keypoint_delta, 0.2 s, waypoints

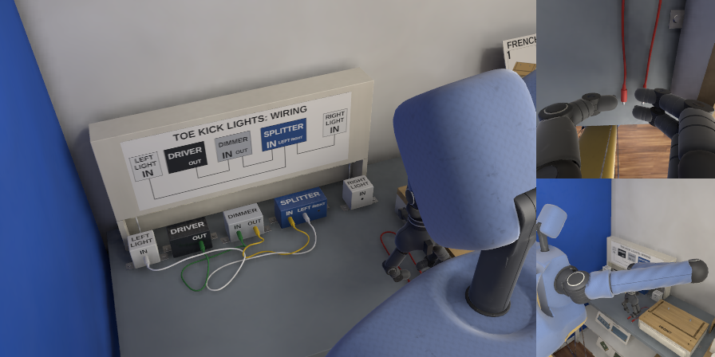R 300 985 823, 4 100 0, 97 -3 24, 23, tips 0 -23 159, 15 22 160, -15 22 160. Base. Camera 1030, -4 63 78, 100 6 0

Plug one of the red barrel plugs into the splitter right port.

R487525505515503502522495507t500500500i500500500m500500500 B500500500
